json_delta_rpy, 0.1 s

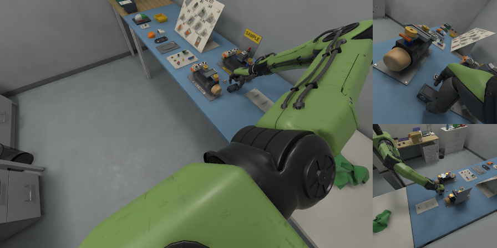R 430 -595 39, 0 5 -100, 100 -4 0, 31, tips 15 15 125, 15 78 125, 7 44 74, -10 40 66. Base. Camera 104 -36 596, 40 -26 -88, -54 -84 0

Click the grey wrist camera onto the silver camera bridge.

{"arm": {"position": {"x": 0.0, "y": 0.8, "z": -2.8}, "rotation": {"roll": -0.6, "pitch": 0.4, "yaw": -0.3}}}
